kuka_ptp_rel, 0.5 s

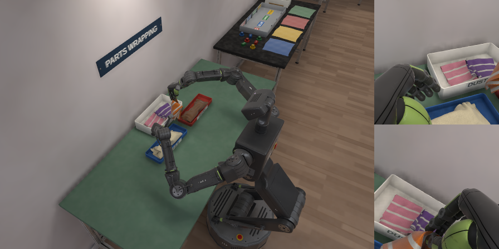R joints 111 20 -92 73 78 -74 58, 621 -52 265, 5 9 -99, 100 0 5, 0, tips 15 36 125, 23 50 126, 4 51 125, -12 47 122, -28 49 110. L joints 60 44 -32 104 70 -78 55, 544 160 208, 0 -61 -79, -100 -1 0, 57, tips 15 -11 124, 21 -83 125, 4 -83 125, -12 -83 122, -27 -85 109. Torso joints 345. Base. Camera -171 995 1407, 38 -57 -73, -84 -54 -1

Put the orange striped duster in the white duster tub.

R: PTP_REL {A1 2.51, A2 -0.32, A3 -1.29, A4 7.44, A5 -0.11, A6 -7.92, A7 3.53}
L: PTP_REL {A1 -2.36, A2 1.07, A3 1.59, A4 1.03, A5 1.37, A6 1.86, A7 0.28}
L: GRIP(57.3)
